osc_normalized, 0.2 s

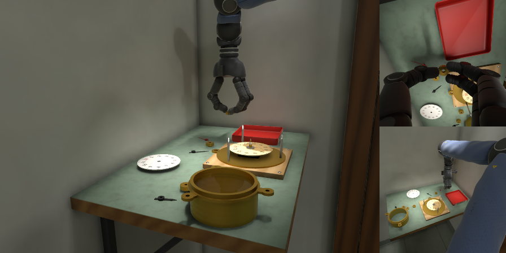R 872 -46 101, -1 0 -100, -85 -53 1, 13, tips 0 -19 158, 15 16 161, -15 17 161. Base. Camera 41 374 279, 92 -31 -23, -33 -94 -3

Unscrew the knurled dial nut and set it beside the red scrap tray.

[0.209, -0.034, -0.024, 0.003, 0.003, -0.615, 1.00, 0.000, 0.000, 0.000, 0.000, 0.000, 0.000, 0.000, 0.000, 0.000, 0.000, 0.000, 0.000]
